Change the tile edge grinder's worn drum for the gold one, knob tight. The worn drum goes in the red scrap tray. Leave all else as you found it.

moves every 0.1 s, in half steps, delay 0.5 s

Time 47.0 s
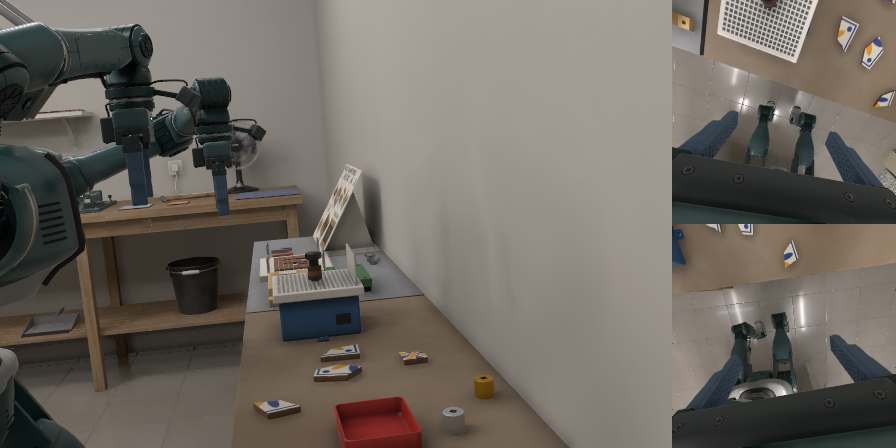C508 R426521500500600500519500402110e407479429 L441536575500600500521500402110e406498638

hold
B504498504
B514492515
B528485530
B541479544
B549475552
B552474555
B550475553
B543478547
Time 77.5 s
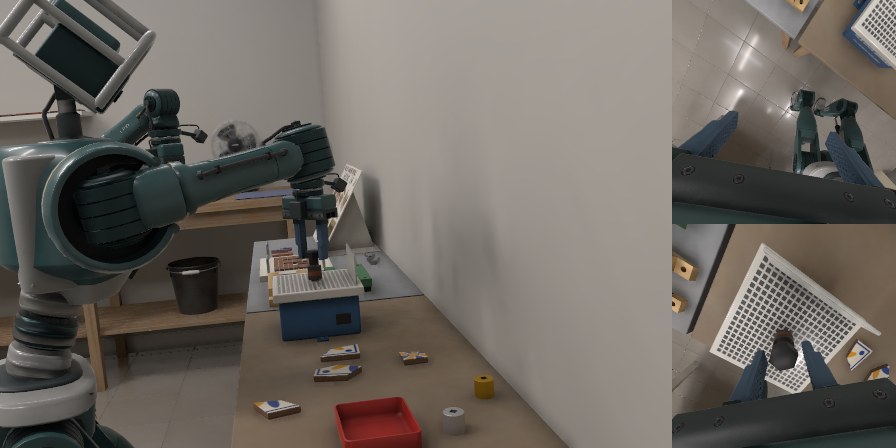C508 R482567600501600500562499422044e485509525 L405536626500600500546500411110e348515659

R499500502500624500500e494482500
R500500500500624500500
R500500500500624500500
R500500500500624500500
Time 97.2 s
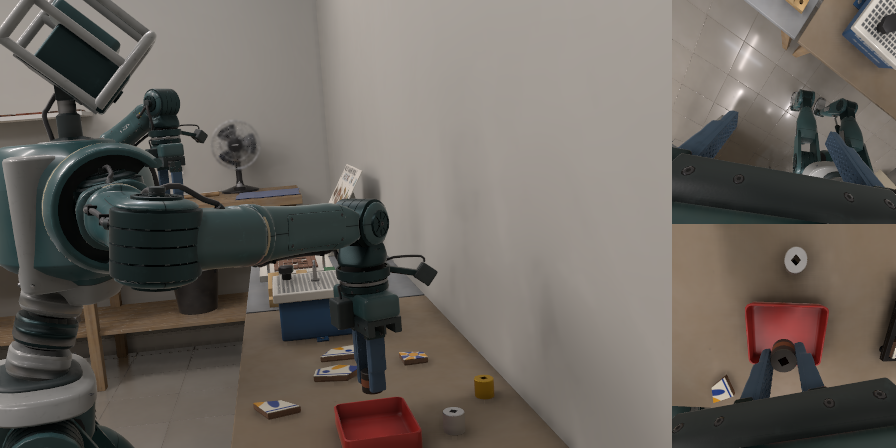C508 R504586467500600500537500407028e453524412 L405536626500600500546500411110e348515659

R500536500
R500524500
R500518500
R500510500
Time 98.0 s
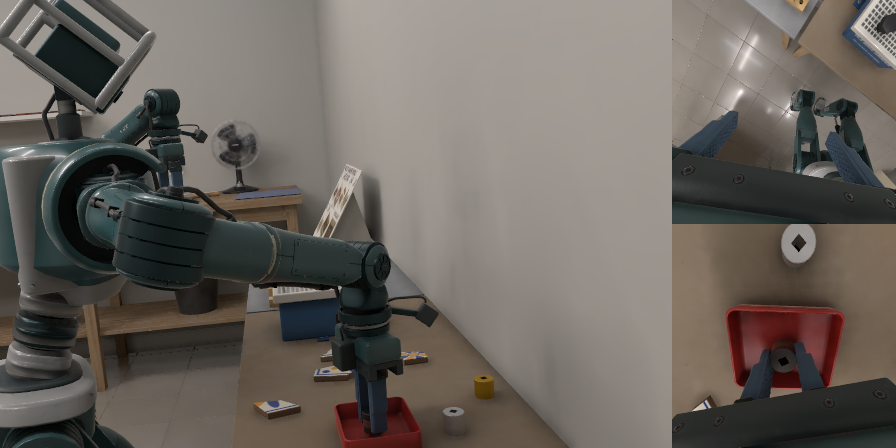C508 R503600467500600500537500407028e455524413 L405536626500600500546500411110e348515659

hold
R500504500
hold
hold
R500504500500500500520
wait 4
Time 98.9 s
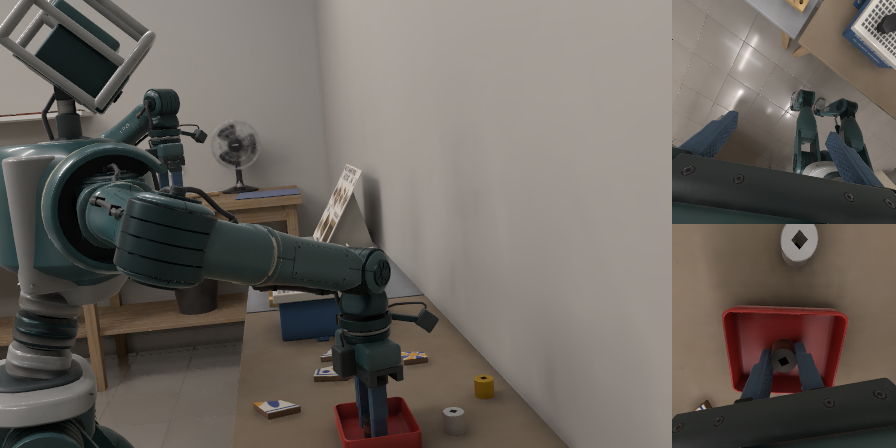C508 R503601467500600500537500407028e456524413 L405536626500600500546500411110e348515659

hold
R500490500
R500472500
R503448503500502500500
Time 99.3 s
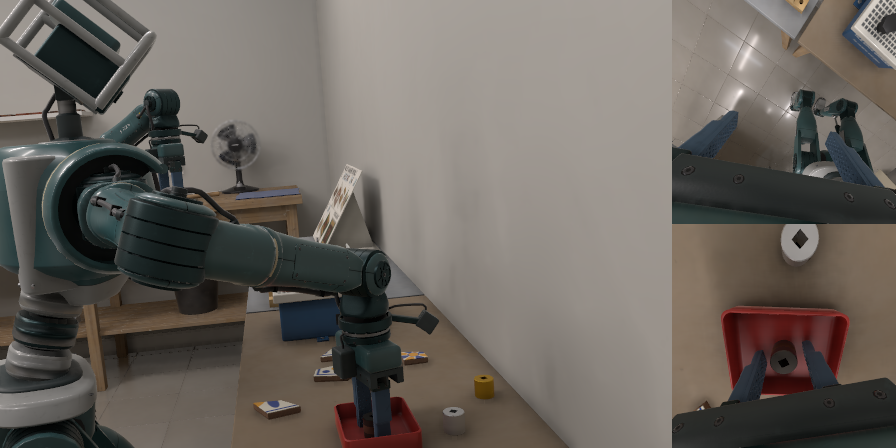C508 R503602467500600500537500407048e456524413 L405536626500600500546500411110e348515659

R510424508501504498500
R531426521502506494503
R558452541503512491500
R578484556504516489500
R585500560504518487500e571490545
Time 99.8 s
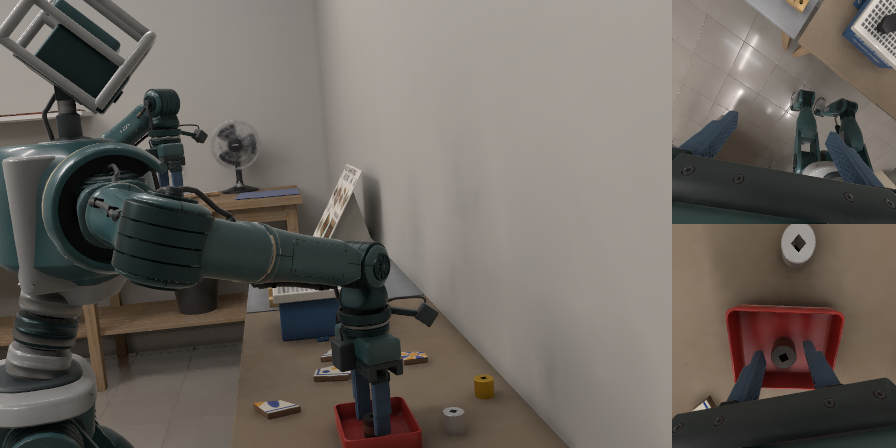C508 R503596467500600500537500407048e454523413 L405536626500600500546500411110e348515659

R586508558503520484500e568486548 Le499496497
R586510558504520482500e564486553
R586508558504520482500
R584508558503518484500
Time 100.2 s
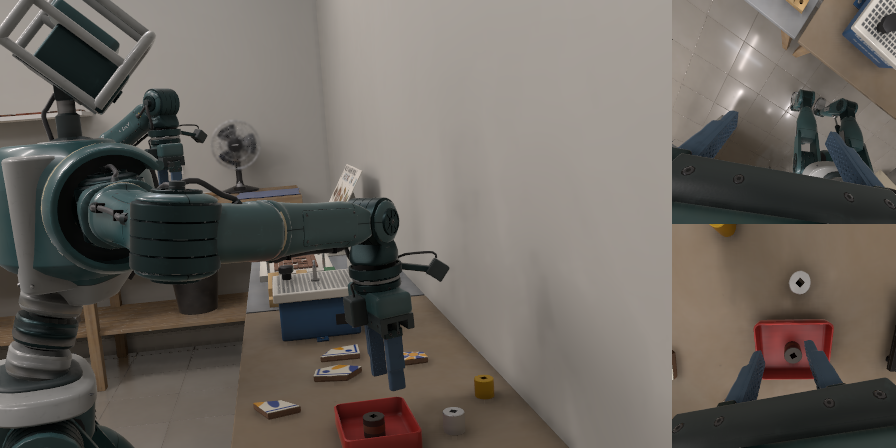C508 R514586474506600502529500404051e462522417 L405536626500600500546500411110e348515659

R574508550503516486500
R555506537501512490500
R533504522501508492500
hold
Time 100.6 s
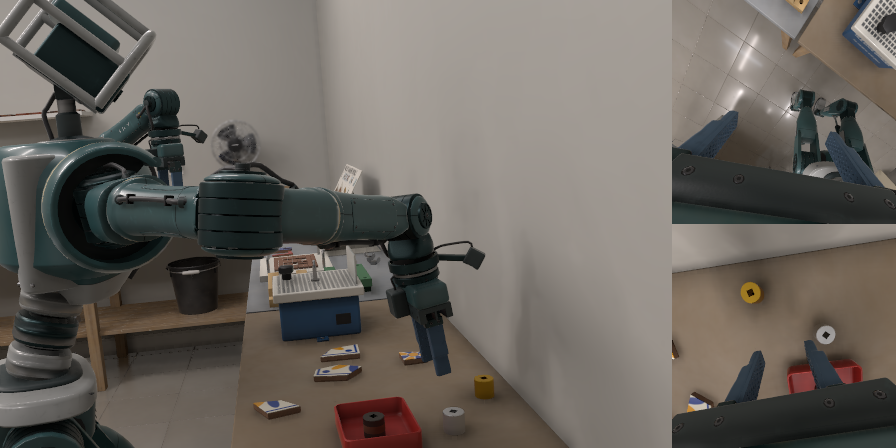C508 R532587486517598503515500401051e476520428 L405536626500600500546500411110e348514659

hold
hold
R504518501
R508536503
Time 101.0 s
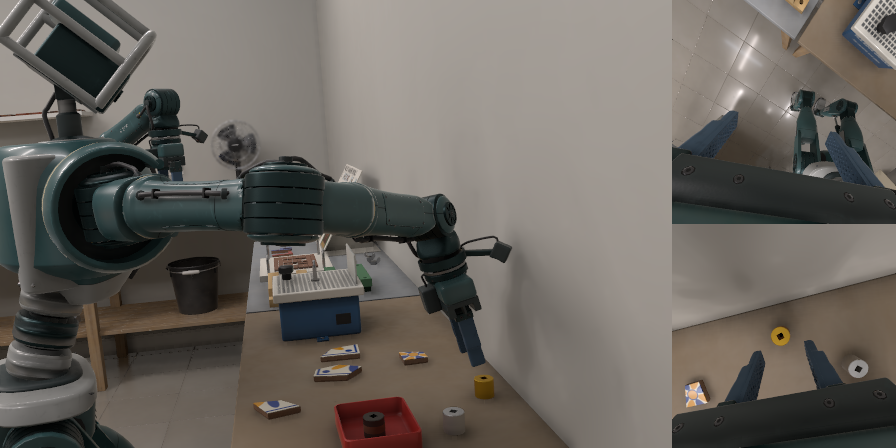C508 R544588494525597501506500400051e484520437 L405536626500600500546500411110e348514659

R510548501
R511550499
R510546501
R510538501
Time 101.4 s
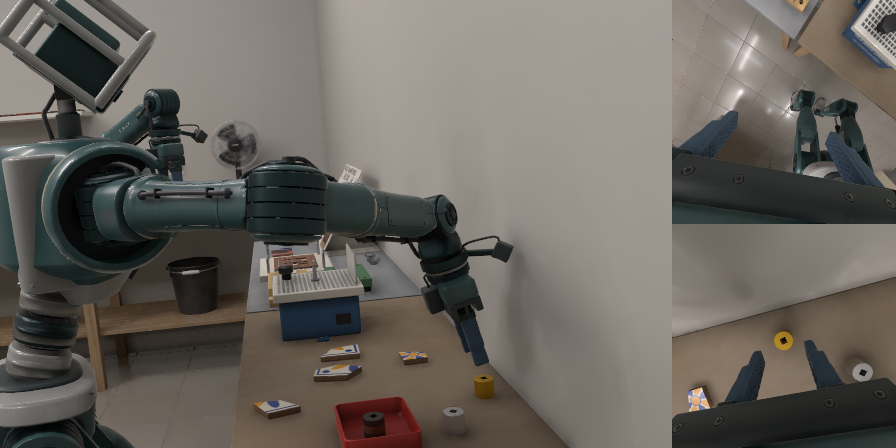C508 R544589495526597502506500400051e484520437 L405536626500600500546500411110e348514659

R506522500
hold
R500500500
hold
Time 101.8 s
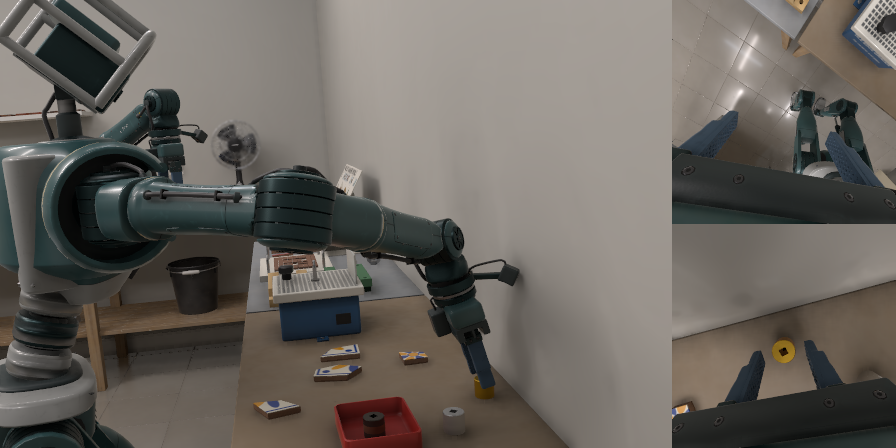C508 R547599495526597501506500400051e486524440 L405536626500600500546500411110e348514659

R500500500500500500460
R500500500500500500460
R500500500500500500460
R500500500500500500460
R500500500500500500467
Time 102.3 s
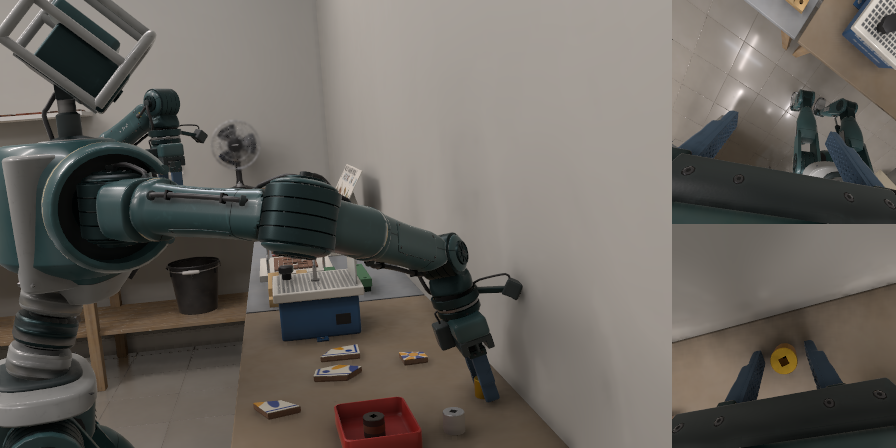C508 R547602495526597501506500400051e486525441 L405536626500600500546500411110e348514659

hold
R498496499
R494480500
R489458501e494480487
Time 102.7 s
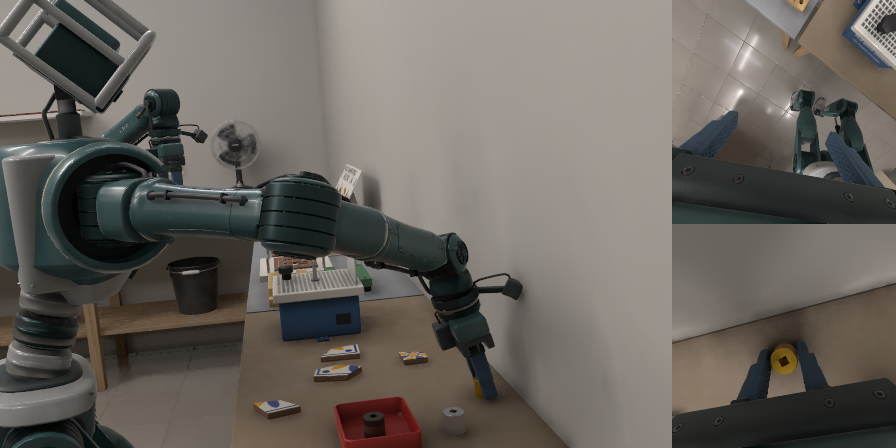C508 R547602495526597501506500400029e486525441 L405536626500600500546500411110e348514659

R481430506500498500500
R472410514500496500500
R462410538500490500500
R456424561500484500500
R454440582499480502500
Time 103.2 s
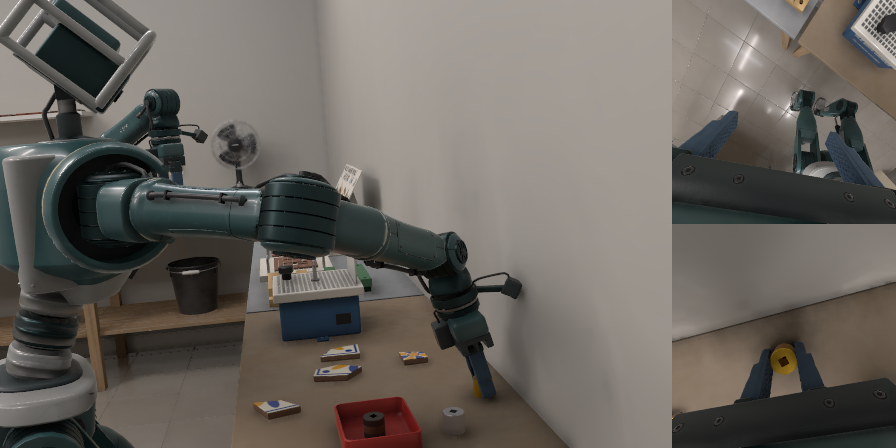C508 R547600495526597501506500400028e486523440 L405536626500600500546500411110e348514659

R454450588499478502500
R454454592500476500500e525472546
R452454592500476500500
R452452592500476500500
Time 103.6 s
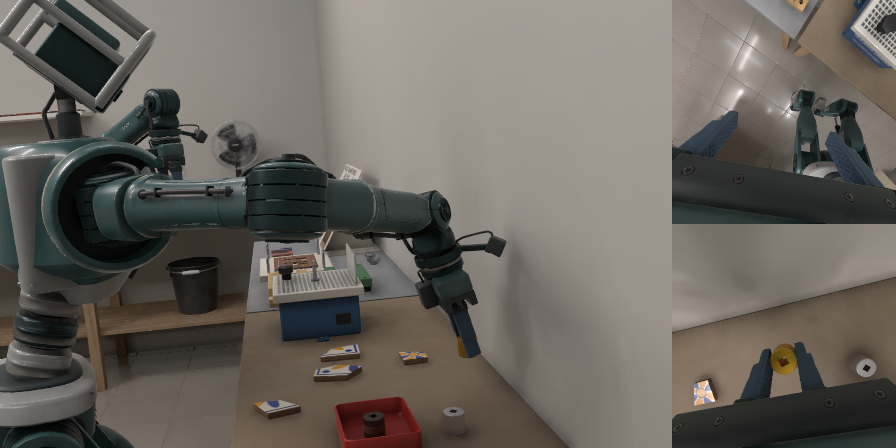C508 R540583500526596503511500401028e484518438 L405536626500600500546500411110e348514659

R451454591502476501500
R452458592502474501500
R450464593500472500500
R447470594500470500500
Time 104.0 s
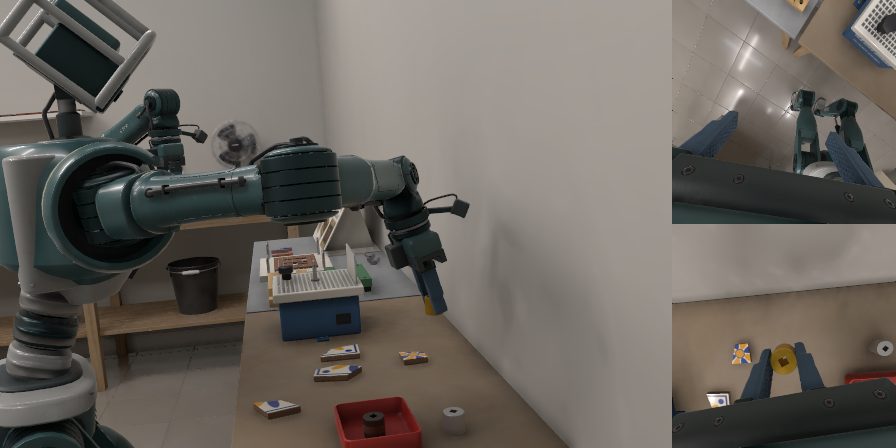C508 R531572518525597507527500404028e489513447 L405536626500600500546500411110e348515659

R447472594500468500500e514478572
R446478592502464501500e510480571
R446484592502460501500
R444490591500458500500
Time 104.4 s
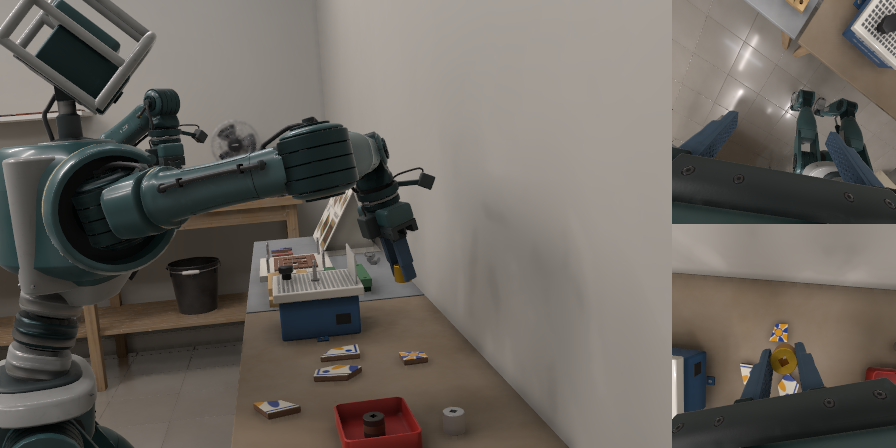C508 R521563537523597511544500410028e494508460 L405536626500600500546500411110e348514659

R444494591500458500500
R442498590502458501500
R442500590502456501500
R442498590501456498500
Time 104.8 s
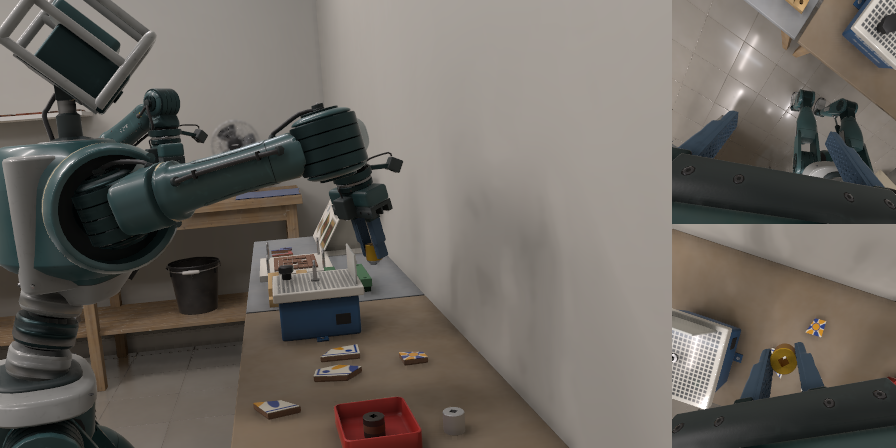C508 R509558557520597516565500424028e496505475 L405536626500600500546500411110e348514659

R443500588501456498500
R442506586502456501500
R448512580502460501500
R465524554500474500500
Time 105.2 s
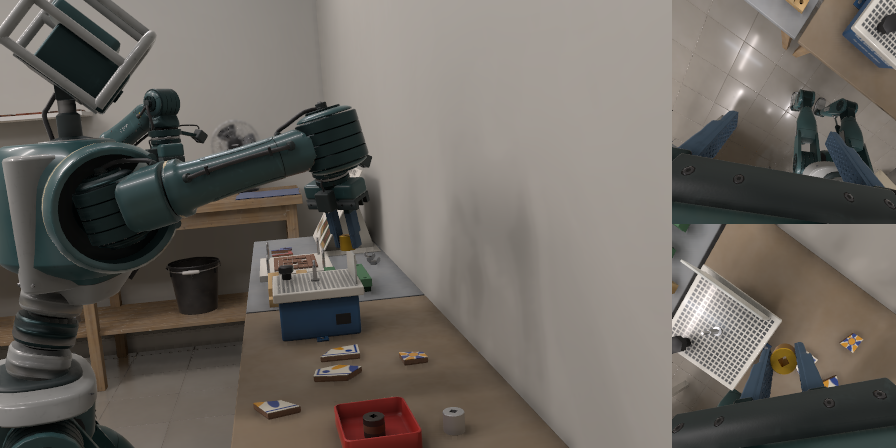C508 R498557576514597521585500447028e496505492 L405536626500600500546500411110e348514659

R483534526500488500500e492510523
R496526507502496501500e499504504
Re501502498
hold
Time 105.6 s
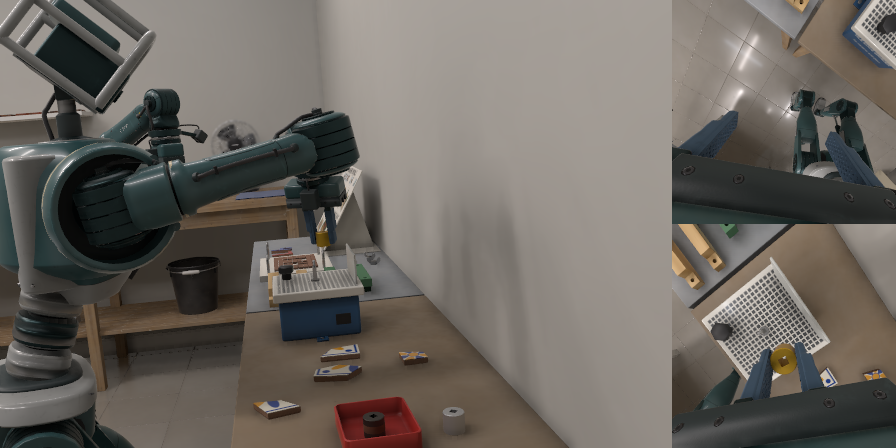C508 R486558595506597525597500477028e493508509 L405536626500600500546500411110e348514659

R500498500
R500500500
R499508502500504500500
R499516502500506500500
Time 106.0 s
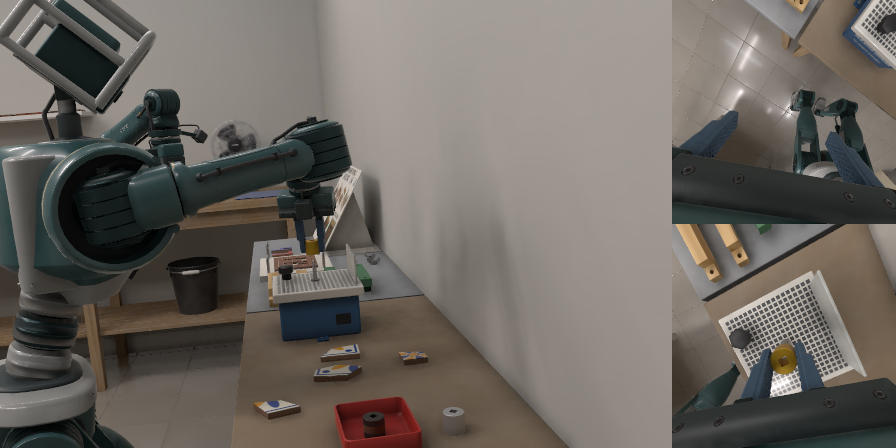C508 R483563600504597526599500486028e492509512 L405536626500600500546500411110e348514659

R499518502
R500518500500502500500
R500518500
R500518500
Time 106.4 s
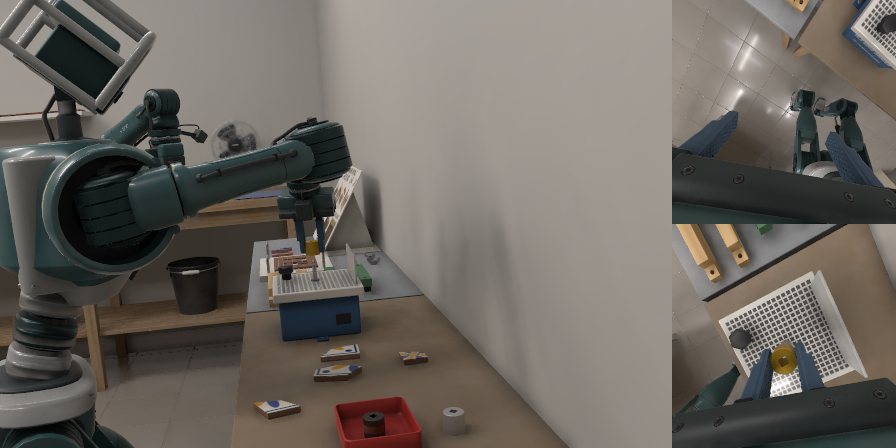C508 R483564600504597526599500485028e492510512 L405536626500600500546500411110e348515659

R500518500
R498520499
R498522499
R500524500
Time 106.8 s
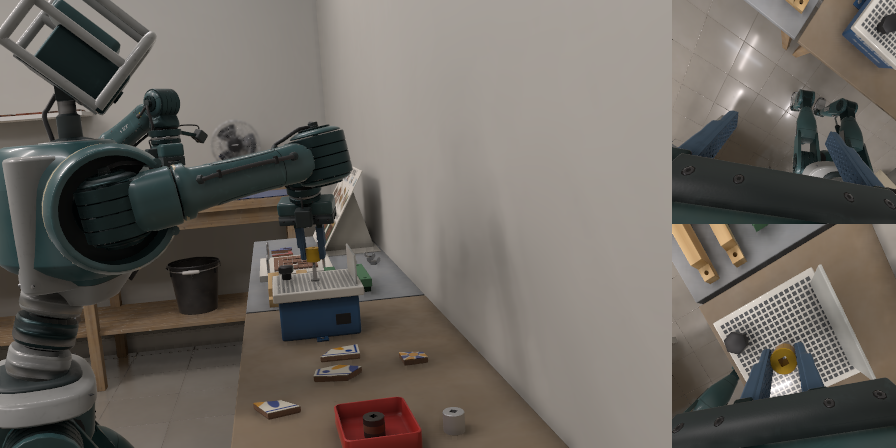C508 R483568601505597525598500482028e492512513 L405536626500600500546500411110e348515659

R501524498
R501522498
R499514497
hold
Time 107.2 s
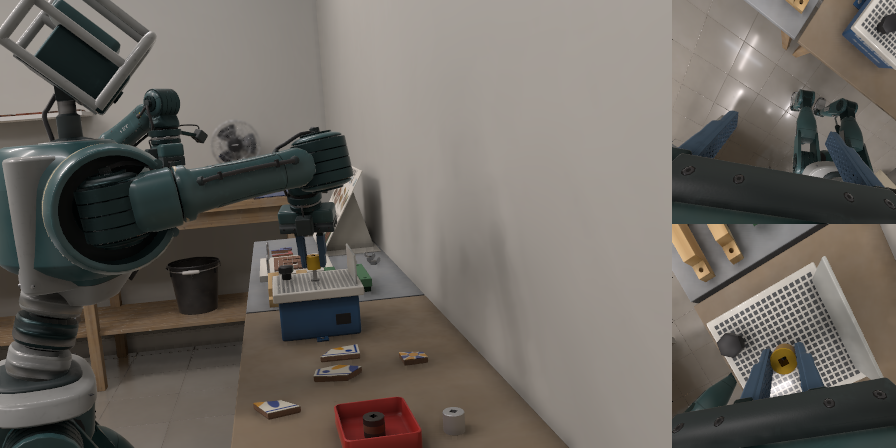C508 R483572601505597526598500482028e492514513 L405536626500600500546500411110e348515659

hold
R501502498498500499520
hold
R500502500500500500500
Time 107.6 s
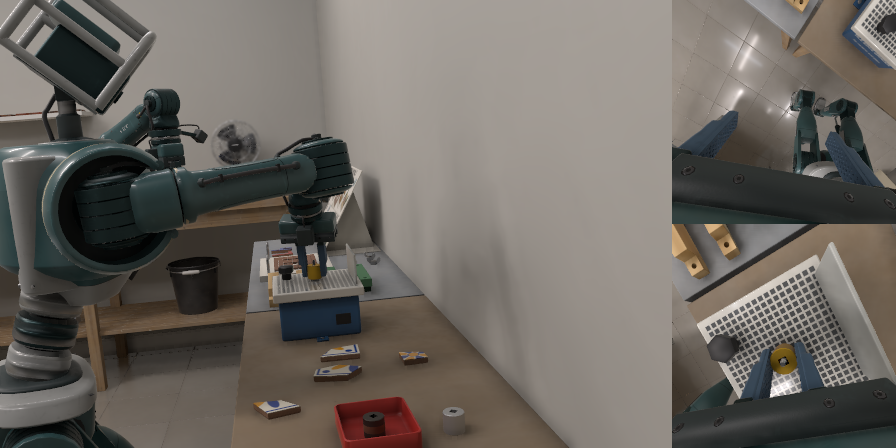C508 R483576601505597526598500482028e492516513 L405536626500600500546500411110e348514659

hold
hold
hold
R500490500
